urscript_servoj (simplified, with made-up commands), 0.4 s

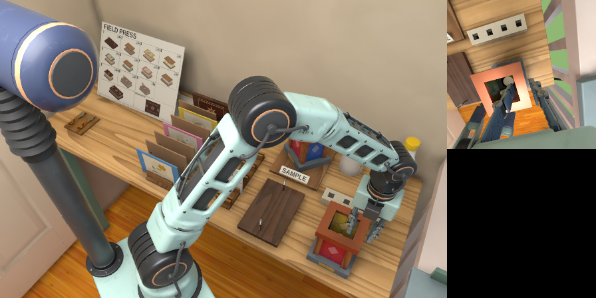R joints 4 32 -15 98 10 51 -50, 521 -133 982, 0 0 -100, 45 -89 0, 40. Torso joints 394. Base. Camera -24 -373 1846, 34 59 -73, 85 -53 -3
servoj([0.0719, 0.5620, -0.2546, 1.7097, 0.1700, 0.8935, -0.8682])
rq_move(182)
set_torso([0.394])
set_base([0.000, 0.000, 0.0000])

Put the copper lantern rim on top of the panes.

servoj([0.0665, 0.5255, -0.2604, 1.6971, 0.1567, 0.9419, -0.8583])
set_base([0.000, 0.000, -0.0002])
